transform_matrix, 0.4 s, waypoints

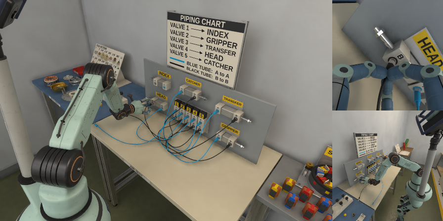R 639 321 78, 96 5 -28, 14 -93 33, 4, tips 0 -9 132, 6 4 131, -11 5 132. Base. Camera -125 -561 799, 61 58 -55, 69 -72 0
matrix: 0.246 0.144 0.959 0.639 0.360 -0.932 0.048 0.321 0.900 0.334 -0.281 0.078; gripper: 0.004; thumb: 0.000 -0.009 0.132; index: 0.006 0.004 0.131; middle: -0.011 0.005 0.132
base: 0.000 0.000 0.000

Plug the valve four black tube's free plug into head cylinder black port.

matrix: 0.247 0.143 0.959 0.656 0.360 -0.932 0.046 0.320 0.900 0.333 -0.281 0.077; gripper: 0.000; thumb: 0.000 -0.005 0.130; index: 0.003 0.002 0.129; middle: -0.004 0.002 0.129
